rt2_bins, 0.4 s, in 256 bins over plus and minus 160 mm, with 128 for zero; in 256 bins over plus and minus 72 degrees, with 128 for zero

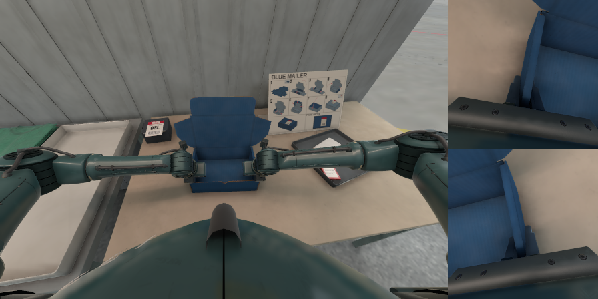R 464 -122 22, 46 1 -89, 3 -100 0, 9. L 457 121 21, 45 0 -89, 2 -100 1, 13. Base. Head 0 47. Camera 103 0 539, 69 0 -73, 0 -100 0

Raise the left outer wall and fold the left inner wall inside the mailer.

0 128 128 129 128 128 128 238 128 128 130 128 128 128 236 128 128 128 128 128
